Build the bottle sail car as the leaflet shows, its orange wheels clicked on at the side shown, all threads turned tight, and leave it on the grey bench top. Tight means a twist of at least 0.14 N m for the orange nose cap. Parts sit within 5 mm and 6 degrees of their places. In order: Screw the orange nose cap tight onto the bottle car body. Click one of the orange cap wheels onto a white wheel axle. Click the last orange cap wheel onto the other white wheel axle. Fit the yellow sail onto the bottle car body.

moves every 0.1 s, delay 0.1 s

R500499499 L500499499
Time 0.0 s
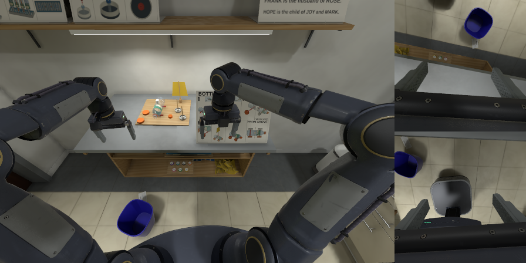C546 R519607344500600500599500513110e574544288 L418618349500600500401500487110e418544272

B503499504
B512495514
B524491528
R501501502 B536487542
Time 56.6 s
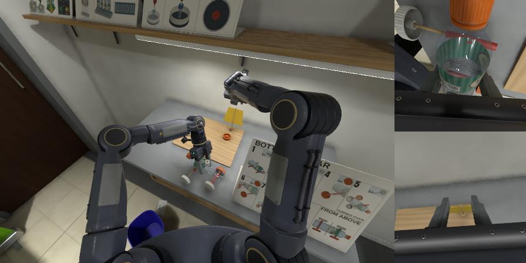C546 R553615413530575559589500454036e552549305 L510660337522585452560527575057e434592322

R481509485501515498500 L496487495510499492500
R476512484502517498500 L494485493512500490500
R476513483502518497500 L493485492514500489500
R477514483501518497500 L493486491514500488500
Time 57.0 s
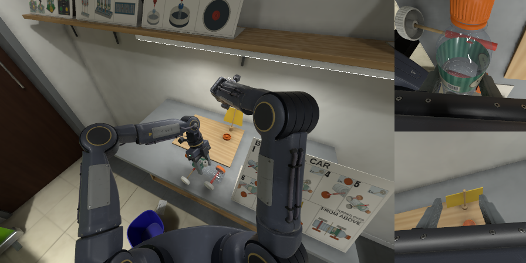C546 R545620408543573553578499438063e542550306 L509656336531588463562511577057e425586318

R478515483501519498500 L493486491514500488500
R482518485501519497500 L491487493514500488500
R487522488501518497500e475522516 L490488495514500488500
R494527492501518498500 L490489500515500489500
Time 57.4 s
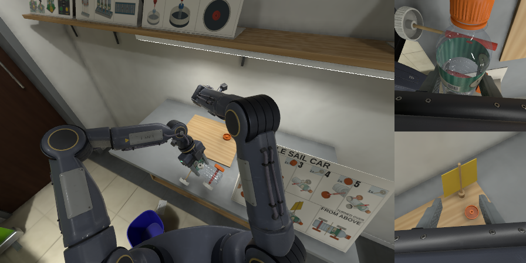C546 R537626402559570540558498419063e528556309 L506650333546587482562483577057e411580309

R500531494502519498500 L490490505515499489500
R502532496502518497500 L489491507514500488500
R502533496501518497500 L488493507514500488500
R502533496501519498500 L488495508515500488500
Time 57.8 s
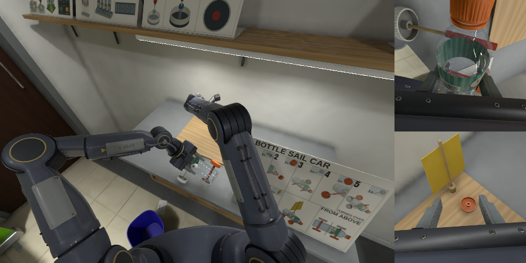C546 R535639399570567524534498406063e519568317 L501646334560580500556457571057e399579299

R502532496502518498500 L488496507515500488500
R502530496502516498500 L488497507514500488500
R501526496501514498500 L488499507514500488500
R501519497500510499500 L488501507515500488500
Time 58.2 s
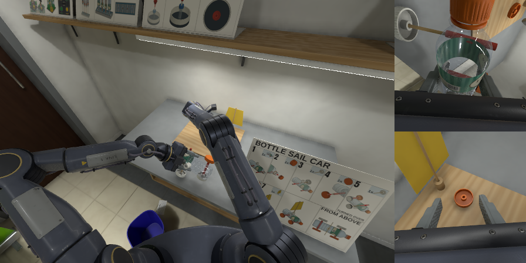C546 R536653398577564506508499400063e515584326 L496644338573567516547434559057e387584291

R501510498500505500500 L488502506515500488500
R501503499501502500500 L489501506514500488500
L488502506514500488500
L489506506514499489500
